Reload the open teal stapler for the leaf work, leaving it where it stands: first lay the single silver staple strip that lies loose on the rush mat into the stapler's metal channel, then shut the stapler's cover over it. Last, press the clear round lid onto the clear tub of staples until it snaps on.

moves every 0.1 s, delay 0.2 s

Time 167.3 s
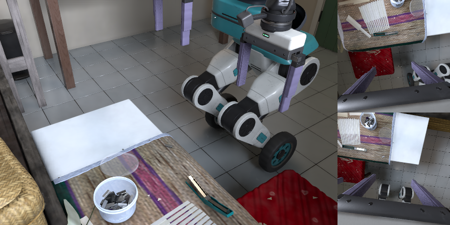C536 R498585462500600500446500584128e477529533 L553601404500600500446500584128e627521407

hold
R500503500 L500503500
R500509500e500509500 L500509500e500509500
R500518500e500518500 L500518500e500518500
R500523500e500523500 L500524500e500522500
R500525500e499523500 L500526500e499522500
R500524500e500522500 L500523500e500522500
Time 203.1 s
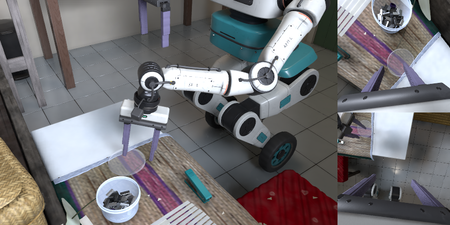C536 R484601495500600500446500584128e462549566 L472658412482598492403483517087e558603429

L492497497485518503520
L491496498485518503500
L491496498485518502500
L491496498485518502500
L490496498486517503500e509500493
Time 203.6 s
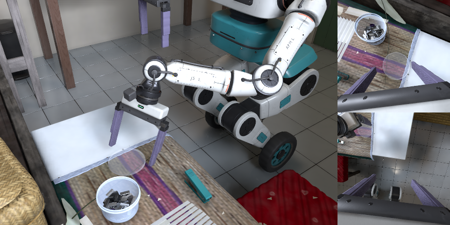C536 R484601495500600500446500584128e462549566 L468656411471592474414487550128e561605428

L491498499486517503500
L492500499487515502500
L496505499493509501500
L499508499
L500506500500500500500
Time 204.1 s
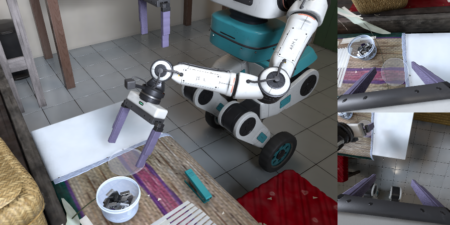C536 R484601495500600500446500584128e462549566 L463655410457582463434500575128e566606425

hold
hold
hold
L500508500
L500515500499500500500
L500514500
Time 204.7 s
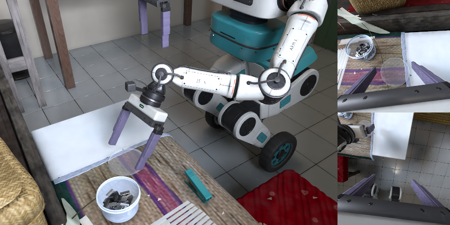C536 R484601495500600500446500584128e462549566 L463657410457582463435500576128e566606425

L500508500
L500504500
hold
hold
L500500500500500499480
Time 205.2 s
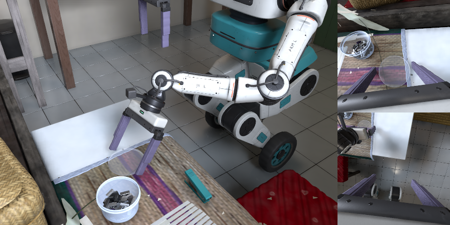C536 R484601495500600500446500584128e462549566 L463663410456582462435501576128e567608426

hold
hold
hold
hold
hold
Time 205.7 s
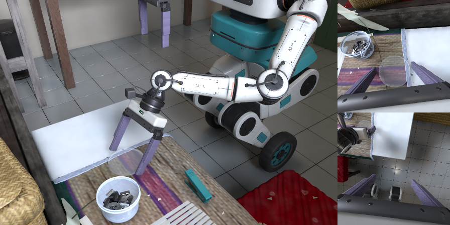C536 R484601495500600500446500584128e462549566 L463663410457582462435501576116e566608426

hold
L500500500500500500493
L500500500500500500504
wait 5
L500480500
L500461500500501500500
L500453498e498483488
L500458493500501500500e498482488
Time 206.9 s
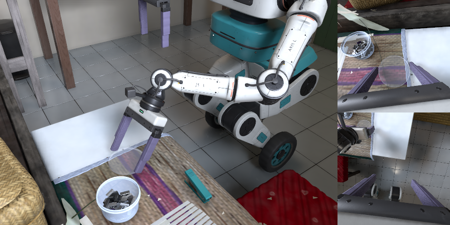C536 R484602495500600500446500584128e462549566 L463660410457582462435501576114e566607426

L500472478500501500500
L501488462501501500500
L501497455
L502499454500501501500
L502500455
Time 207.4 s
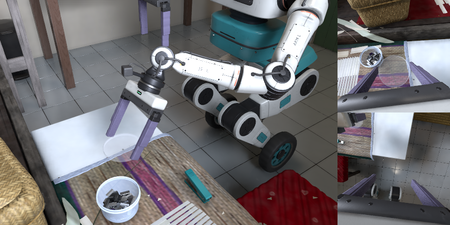C536 R484602495500600500446500584128e462549566 L463642401456582464437501578114e566599420

L502500454500501500500
L501501455
L501502459
L501507474
L501510491
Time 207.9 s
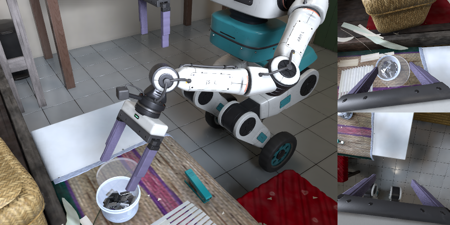C536 R484601495500600500446500584128e462549566 L463642375456583465438500579114e565593417

L500507499
hold
L500501501
hold
hold
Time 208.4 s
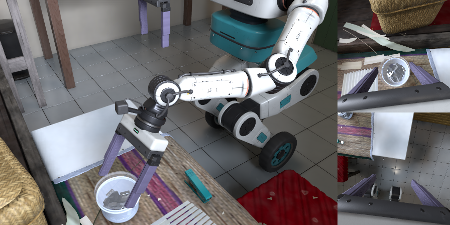C536 R484601495500600500446500584128e462549566 L463645368455582465438500579114e564593417

hold
L499504501501501499500
L499508502
L499508501
L500508500
L500509500
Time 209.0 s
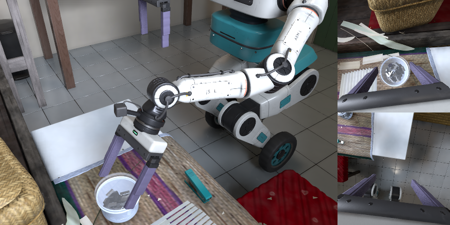C536 R484602495500600500446500584128e462549566 L462647369456583466439500579114e563593418

L500510500
L501513500
L501515500
L501516500
hold
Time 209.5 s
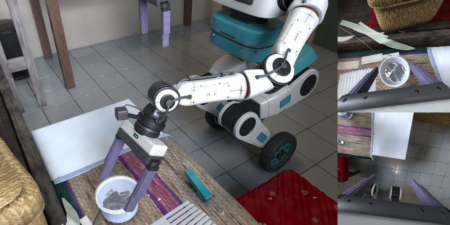C536 R484601496500600500446500584128e462549566 L462649369455582465439500579114e563594419

hold
L501507501
L501501501
L501498501
L501497500
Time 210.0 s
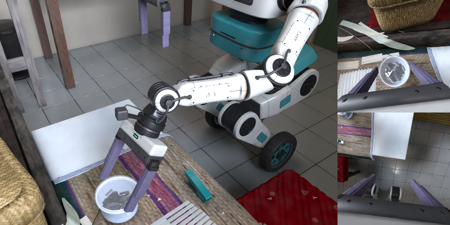C536 R484602495500600500446500584128e462549566 L462649369455582465439500579114e563594419

hold
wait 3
L500499500
L500499500
L500499500
L500499500
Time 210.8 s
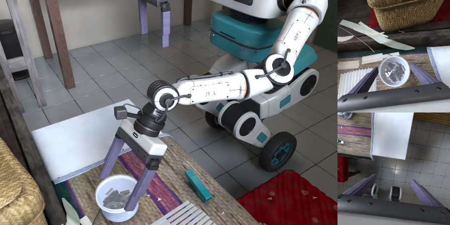C536 R484601495500600500446500584128e462549566 L462648369456583466439500579114e563593419

hold
hold
L500502500
L500504500500500500514
hold
hold
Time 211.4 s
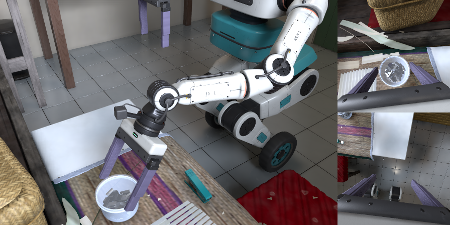C536 R484601495500600500446500584128e462549566 L462649369456583466439500579114e563593419

hold
L501497501
L505479504e508494491
L509460507e514489486
L513452510e516488485
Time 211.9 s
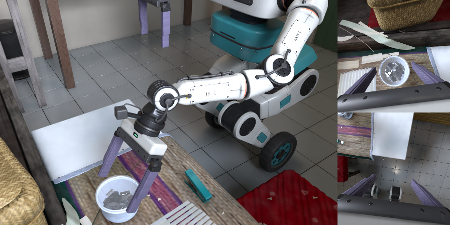C536 R484602495500600500446500584128e462549566 L463648370456583466439500579128e563594418

L514456511
L509473507
L503491503501500499500
hold
hold
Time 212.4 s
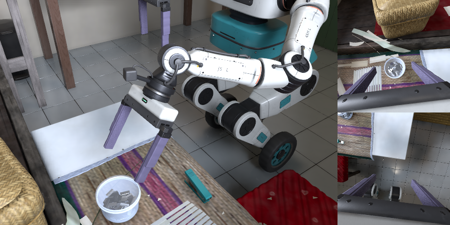C536 R484601495500600500446500584128e462549566 L468628374456583466439500579128e570589412

hold
hold
hold
L500501500
hold
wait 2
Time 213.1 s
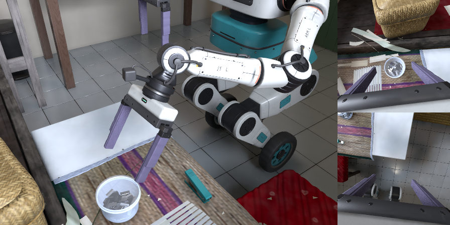C536 R484601495500600500446500584128e462549566 L468628374456583466439500579128e570588412

hold
hold
hold
hold
hold
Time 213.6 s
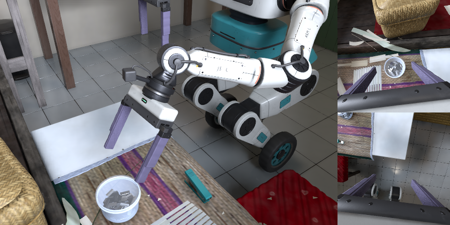C536 R484601495500600500446500584128e462549566 L468628374456583466439500579128e570588412

hold
hold
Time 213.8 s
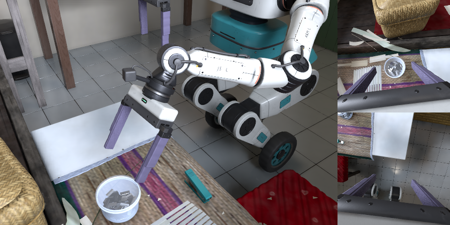C536 R484602495500600500446500584128e462549566 L468628374456583466439500579128e570588412

hold
hold
hold
hold
hold
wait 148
done
